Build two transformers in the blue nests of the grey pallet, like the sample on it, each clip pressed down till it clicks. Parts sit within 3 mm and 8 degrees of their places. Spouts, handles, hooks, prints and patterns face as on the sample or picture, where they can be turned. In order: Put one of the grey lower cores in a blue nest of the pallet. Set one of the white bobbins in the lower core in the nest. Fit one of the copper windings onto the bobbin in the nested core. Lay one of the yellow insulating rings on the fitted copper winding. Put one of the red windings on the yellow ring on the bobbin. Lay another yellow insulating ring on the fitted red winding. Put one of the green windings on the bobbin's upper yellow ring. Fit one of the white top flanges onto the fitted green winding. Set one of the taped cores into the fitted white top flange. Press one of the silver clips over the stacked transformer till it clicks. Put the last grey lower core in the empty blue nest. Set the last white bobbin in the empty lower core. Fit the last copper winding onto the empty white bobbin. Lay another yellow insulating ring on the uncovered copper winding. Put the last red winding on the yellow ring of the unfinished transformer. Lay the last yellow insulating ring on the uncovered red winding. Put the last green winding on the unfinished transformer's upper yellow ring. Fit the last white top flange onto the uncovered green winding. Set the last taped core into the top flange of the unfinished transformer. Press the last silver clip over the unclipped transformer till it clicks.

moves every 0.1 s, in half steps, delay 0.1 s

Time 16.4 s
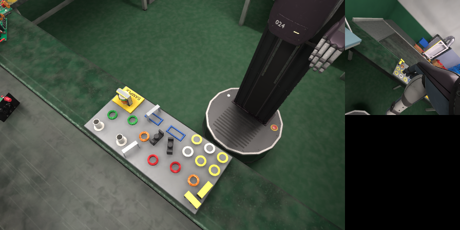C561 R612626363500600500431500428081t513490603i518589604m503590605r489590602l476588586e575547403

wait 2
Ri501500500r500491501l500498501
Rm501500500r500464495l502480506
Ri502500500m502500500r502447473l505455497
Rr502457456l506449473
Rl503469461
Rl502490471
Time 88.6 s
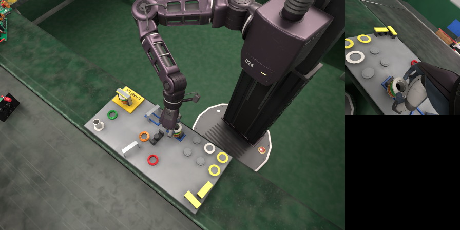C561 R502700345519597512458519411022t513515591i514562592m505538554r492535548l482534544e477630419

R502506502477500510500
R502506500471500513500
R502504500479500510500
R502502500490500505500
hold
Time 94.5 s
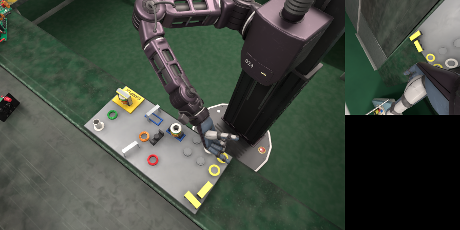C561 R538652302580485441494595468061t513489603i513588604m505537562r492534556l482533550e483611393

R437512430536572454500
R432522440536574456500
R427528449536578456500e519488466
R423532455536580456500e519496464
R424534463536580454500e519502464
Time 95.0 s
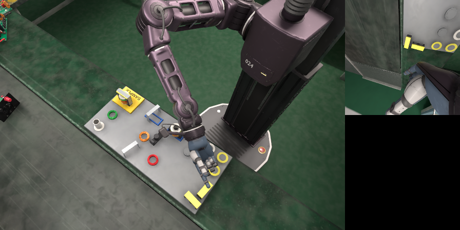C561 R519656283520488403523597493061t513489603i513588604m505537562r492534556l482533550e487607383

R429534471533582449500e520506462
R437534476531584443500e520516460
R450532481528586439500e518524462
R467532487528582433500e517532464
R485532493527578429500
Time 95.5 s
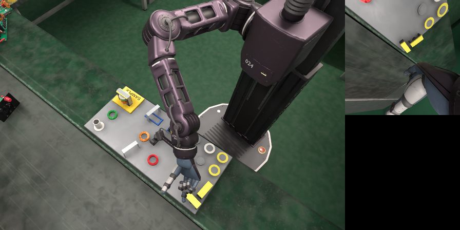C561 R499666276452525416561578488061t513489603i513588604m505537562r492534556l482533550e492610374

R502530498525574427500
R518526502525568429500
R530524503526560431500
R539518504524550433500
R543510504522544438500
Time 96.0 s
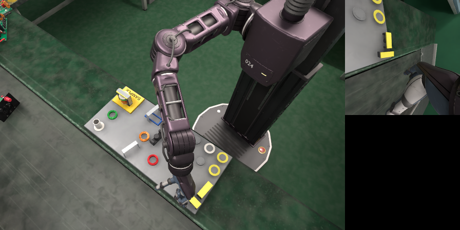C561 R499676277445576465581537454061t513489603i513588604m505537562r492534556l482533550e497619365

R545504504523536442500e517522484
R543500504519530448500e514514483
R540496502516524456500
R532494501513518463500
R526494502511514471500
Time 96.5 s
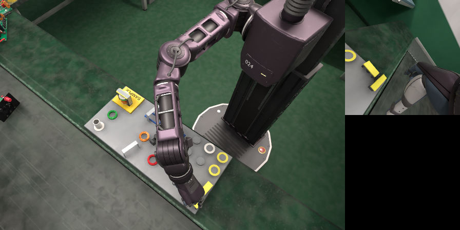C561 R511678279483598493574508433061t513489603i513588604m505537562r492534556l482533550e500625361

R518496500508510479500
R512496501503504490500
R506498501502502496500
hold
hold
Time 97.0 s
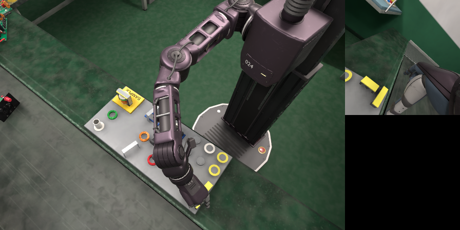C561 R516677279500600500569500428061t513489603i513588604m505537562r492534556l482533550e501627360

hold
hold
hold
R502498500
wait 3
R502516500t500507501i500495501
R502534500
R502554500t500505501
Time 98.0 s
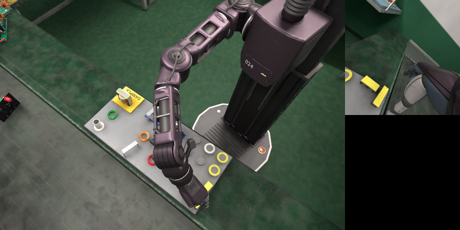C561 R515679279500600500569500428055t513493604i513584605m505537562r492534556l482533550e502628360

R502564500t500507502i500497501r500500499l500500499
R504570502t500501500i500502499r499500500l500499500
R504564502t500506501i500499500r500500499
R502548502498500500500t500512501i500493501m500500497r500500498l500500498
R502532502t500518500i500487501l501500498
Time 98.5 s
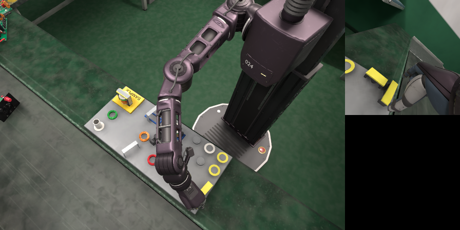C561 R516695279500600500569500428044t513500605i513577607m505537562r492533555l482532550e504638359

R500516500i500490501r500500497l501500498
Ri500494500m500500497l501500498
Rt500482499i500515498m500500503r500500502l500500501
Rm500500502r500501503
Ri500516497m500500504
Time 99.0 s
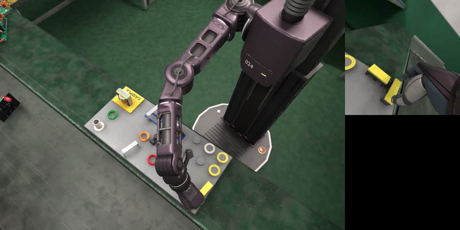C561 R515698279500600500569500428034t513507606i513571608m505537560r492533554l483533548e505641359

R502502502r500500501l500500501
R502512502l500500501
R504524502
R504530500
R502528500
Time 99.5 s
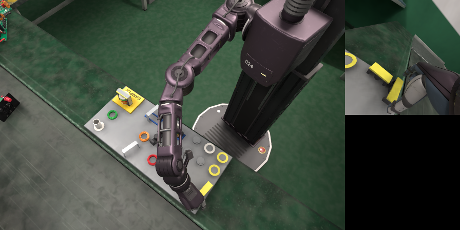C561 R516702280500600500569500428051t513496605i513582605m505537563r492534555l482533550e505643359

R502518502
R502510502
hold
hold
hold
R502500500t500512500i500487500
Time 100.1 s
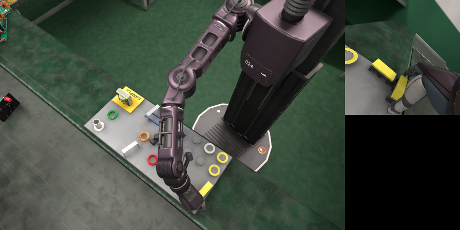C561 R516706280500600500569500428051t513496605i513583605m505537563r492534555l482533550e507646358

R502502500
Rt500511500i500489500
Rt500499500i500499500
Rt500508500i500490500m500500499r500500499l500500499
R502496502t501518499i501481498m500500497r500500497l500500498
R502484502t501525498i502476497
R500466502m500500497l501500498
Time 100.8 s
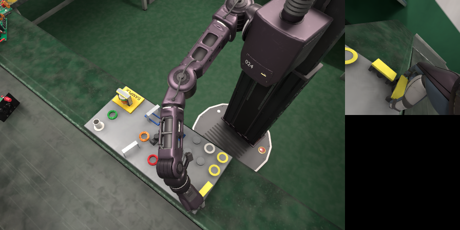C561 R516706280500600500569500428038t513504605i513572605m505537561r492534554l482533549e507646358

R497446514500498502500t501527497i502475496m500500497r500500498l501501498
R495434533502496502500r500500498
R488438561500494500500m500500497r500500498l500500498e433454557
R482452586500494498500e425460579
R480468604500492498500m500500498r500500498l500500498e427468593
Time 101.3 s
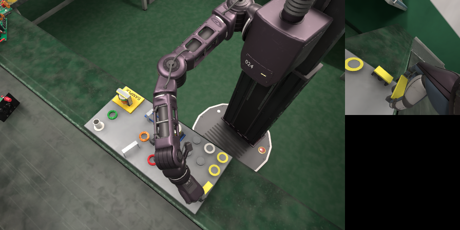C561 R514693286499600500571501429037t512505605i513571605m505537557r492534551l483533546e497637365

R480480610502492500500m500500498r500500498
R479486613502492500500
R479488613502494500500
R479490613502492500500m500501498r499501499l500501499e466490602
R478492611502492500500e473488601
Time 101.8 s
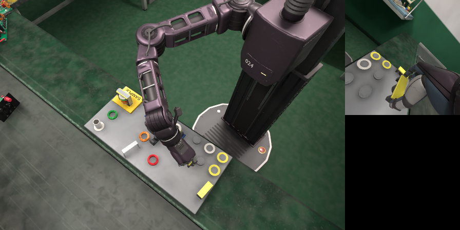C561 R509688314499600500575501434037t512505605i513571605m505537554r492533549l482533544e482632392

R480494606500492500500e481494600
R481498600500494500500e489498595
R484502584502496500500r500501499l500501499e496500581
R488510565e500502560
R495516537
